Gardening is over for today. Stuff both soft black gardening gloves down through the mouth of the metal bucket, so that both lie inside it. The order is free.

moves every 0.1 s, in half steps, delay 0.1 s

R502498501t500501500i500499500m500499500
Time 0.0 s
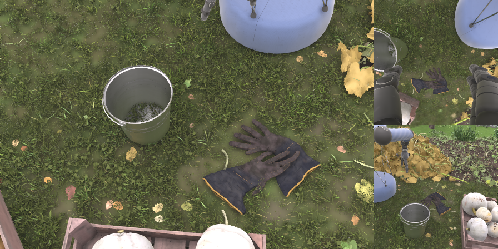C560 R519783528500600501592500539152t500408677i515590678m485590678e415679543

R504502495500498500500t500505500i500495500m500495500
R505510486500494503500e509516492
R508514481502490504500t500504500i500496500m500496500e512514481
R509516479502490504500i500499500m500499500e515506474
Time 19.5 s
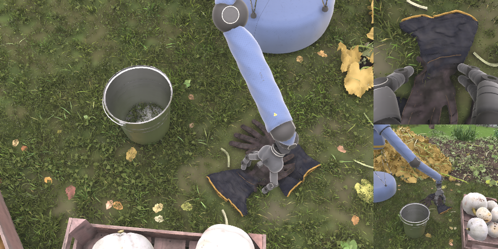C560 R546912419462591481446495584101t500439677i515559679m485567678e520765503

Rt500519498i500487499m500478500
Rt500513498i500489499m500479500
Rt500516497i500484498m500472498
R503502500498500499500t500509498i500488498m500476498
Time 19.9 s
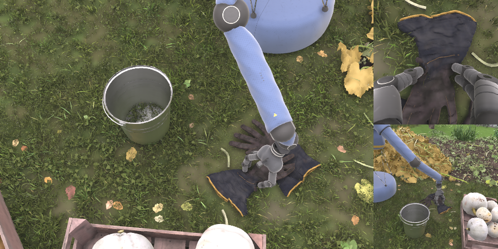C560 R546912420461591482446493584069t500461676i515546678m485558678e520765503

R503502500t500504499i500492499m500480499
R503502500497500500500t500497501i500498500m500490500
Rt500494502i500501501m500494501
R502502501498500499500t500492502i500502501m500496501
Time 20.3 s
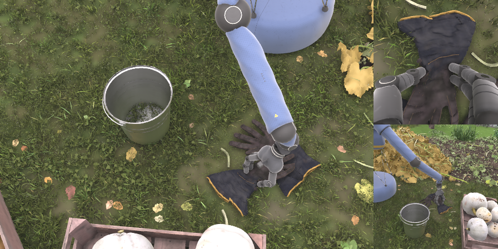C560 R546912419461590483446492584057t500464675i515540678m485546677e522765502

Rt500497501i500498500
R500502500498500499500m500495500
Rt500502501i500495500m500491500
R502502501500500500500i500495500m500489500
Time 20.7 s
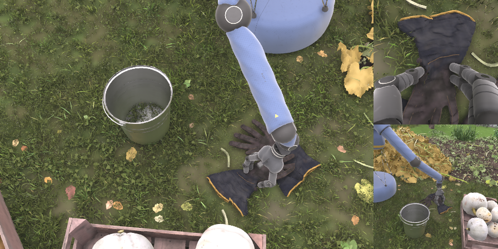C560 R546912419461591484446492584060t500462676i515541678m485546678e522765502

Rt500504501i500495500m500488500
R502502501502500501500t500505500i500494500m500488500
Rt500505500i500490500m500487500
R499504502t500506500i500489500m500487500
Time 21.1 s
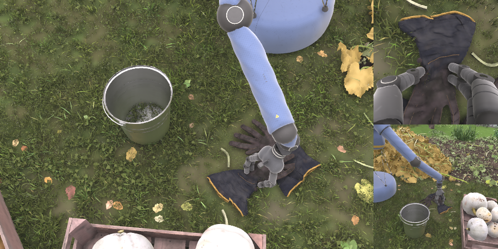C560 R546912419461591484446491584053t500464677i515538679m485540679e523764502

Ri500494499
Ri500493499m500493499
Rt500507499m500492498
hold
R498504503
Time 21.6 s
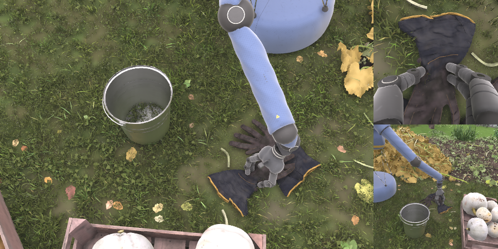C560 R546912419461591485446491584049t500464677i515533679m485539679e524764502

Rm500493499
hold
hold
Rt500502499
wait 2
Rt500501500
Rt500501500
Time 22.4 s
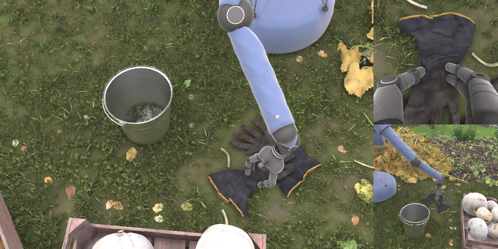C560 R546912419461591484446491584048t500464677i515532679m485537678e524764502

Ri500498499m500499500
Rt500507498i500493498m500494498
Rt500516496i500487496m500488497
Rt500523493i500481495m500481496
Rt500521494i500483495m500481496
Rt500516495i500485496m500481496
Rt500513496i500487496m500483496
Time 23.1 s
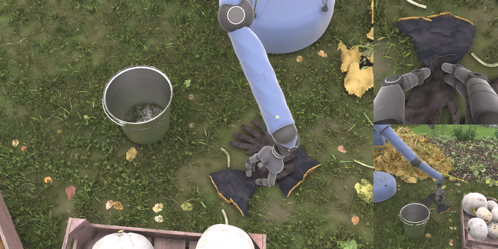C560 R546912419460591485446490584025t500479673i515521676m485530677e524764502

Rt500511497i500491498m500483496
Rt500510497i500493499m500482496
Rt500509498m500483496
Rt500508498i500495499m500483496
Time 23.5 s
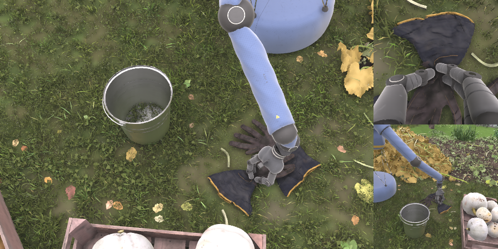C560 R546912419460591485446490584007t500487671i515509673m485526676e524764502

R502500501t500508498i500495499m500483496
Rt500508498i500494499m500483496
Ri500494499m500483496
Rt500508497m500482495
Rt500509497i500494498
Ri500494498m500482494
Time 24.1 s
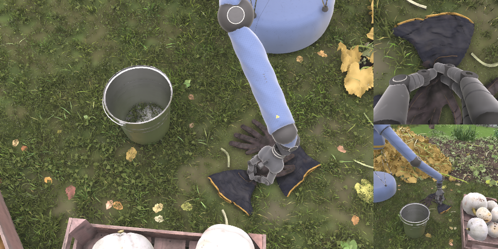C560 R546912419460591485446490583000t500492671i515504673m485521677e524764502

Rt500509497m500482494
Ri500494498m500481494
Rt500509496i500494498
Ri500493498
R500494500t500509496m500481494
R500484500i500493497
R500476500t500511495m500482494
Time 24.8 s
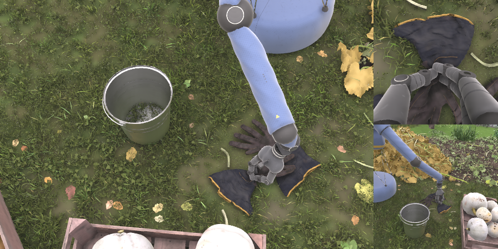C560 R546912419460591485446490583000t500493672i515502674m485517677e524764502

R500468500i500493497
R499456502499498502500t500510496i500494498m500486495
R494448501497494500500t500504499i500498500m500491497
R492450501494484501500t500502500i500500501m500493498
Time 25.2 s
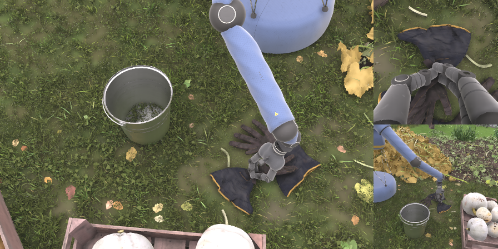C560 R546905419460590483445491583000t500493672i515501675m485514677e517762501

R490458503492474501500t500505498i500498499m500491497
R489458504490466503500t500508497i500495498m500488496e414476504
R486452505490464503500t500511495i500493497m500486495
R484450505490464500500t500513494i500492496m500485494
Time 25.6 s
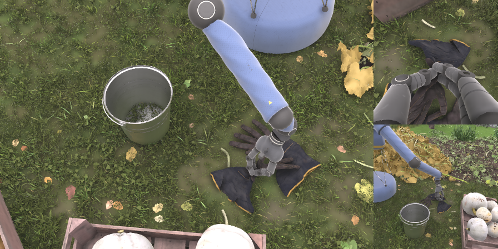C560 R544895420464588470429495570000t500492674i515502675m485513678e500757501

R484448505490464500500t500515493i500490495m500484493
R484450505489464501500m500484493
R485448503489464501500
R482448507489464501500i500489495
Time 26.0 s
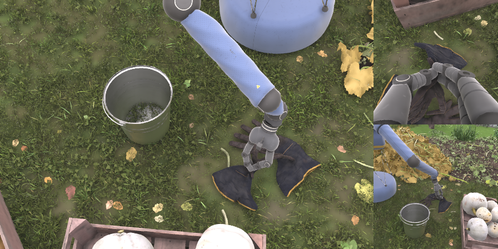C560 R541885420473585455413499549000t500494673i515501675m485513678e481746501

R481446505489462501500
R478444506489462501500t500514493
R476442504489464501500
R472440506489464501500m500483493
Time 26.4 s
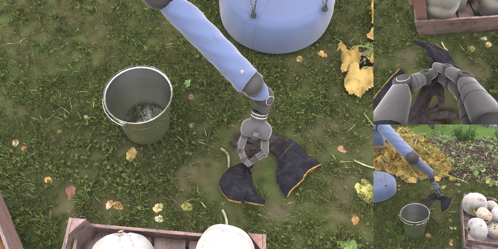C560 R537874421485581443403500524000t500494674i515501675m485512677e466732502

R468434508490466500500
R461422511490480500500
R455412513493494499500t500515493
R448408515494504501500
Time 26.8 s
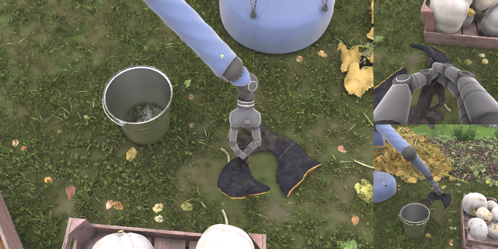C560 R530859423496576435400500506000t500493674i515501675m485512678e451718506

R442406519494510501500t500515492
R440406519494512501500i500488494
R440406519496510499500t500515492
R440406519497510500500
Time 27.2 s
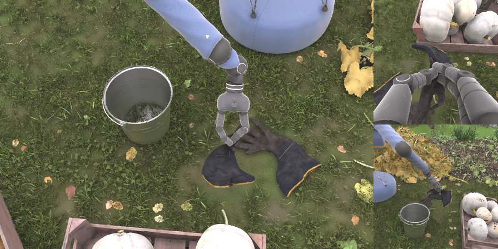C560 R517840427492574433401500512000t500494674i515501676m485512678e437706514

R437406522496512502500
R437408522496512502500
R435414525496510502500
R430418532494512501500
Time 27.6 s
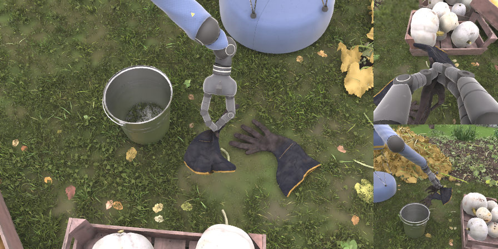C560 R504821432486572432402500520000t500494674i515501676m485512678e426693524

R428424538494512501500
R423430544497514500500
R421438550497514500500
R417450555499518502500
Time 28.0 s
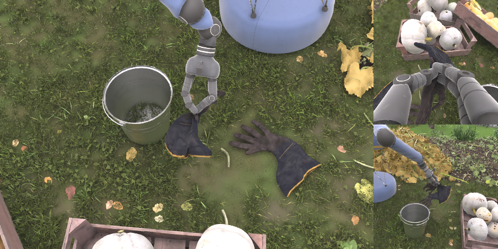C560 R488806441480570432404501529000t500494674i515501676m485512678e415681538

R416458559500520500500
R418468563503520500500
R417476567504520498500
R415486571503522500500e479466560
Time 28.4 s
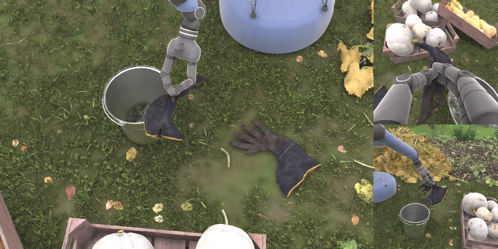C560 R470798454471571435409501541000t500494674i515501676m485512678e408671552

R416494572503522500500e481470557
R419500572503520500500
R420506574503518500500
R420504574503520500500
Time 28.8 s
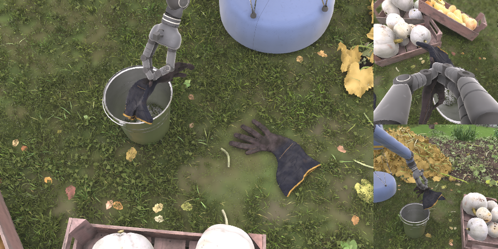C560 R452798470463572442416501555000t500494674i515501676m485512678e404662564

R421504576504520498500
R428504570503518500500e492470547
R435502561503516500500
R451500543503512500500
